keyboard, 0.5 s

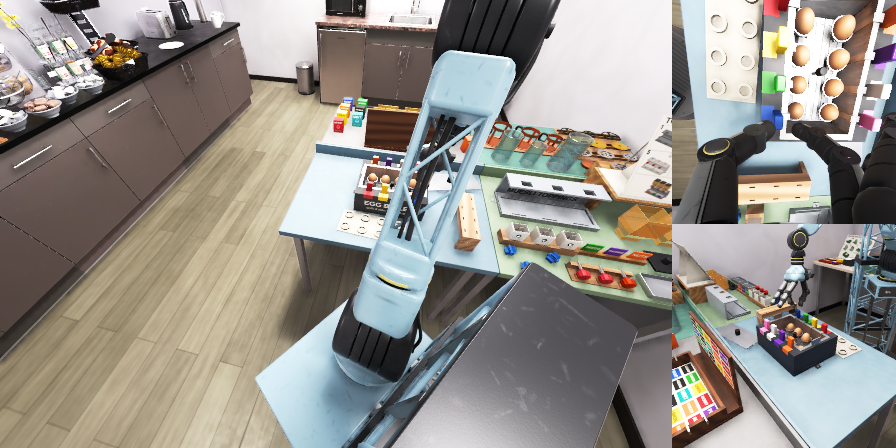R 325 634 740, -11 98 14, 21 -11 97, 21, tips 0 -23 176, 30 124 157, 0 21 178, -30 123 158. Camera 1583, 0 77 64, 100 0 0

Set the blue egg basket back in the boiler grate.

> d1 f2 s2 e1
